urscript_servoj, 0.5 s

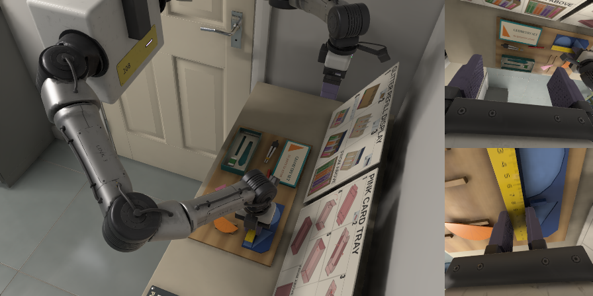R joints 63 40 -90 94 68 -74 -33, 508 -205 34, 0 0 -100, 100 0 0, 21. L joints 88 19 -73 76 84 -105 56, 606 84 350, 0 0 -100, 0 -100 0, 94. Torso joints 404. Base. Camera 663 -805 1048, -25 61 -75, 93 37 -1
servoj([1.1075, 0.6951, -1.5739, 1.6364, 1.1909, -1.2997, -0.5761]) # right
rq_move(197) # right
servoj([1.5399, 0.3295, -1.2769, 1.3235, 1.4703, -1.8384, 0.9761]) # left
rq_move(0) # left
set_torso([0.404])
set_base([0.000, 0.000, 0.0000])

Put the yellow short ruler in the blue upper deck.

servoj([1.0946, 0.6897, -1.5775, 1.6196, 1.1825, -1.2847, -0.5854]) # right
rq_move(202) # right
servoj([1.5400, 0.3306, -1.2767, 1.3251, 1.4707, -1.8392, 0.9766]) # left
set_base([0.000, 0.000, -0.0002])
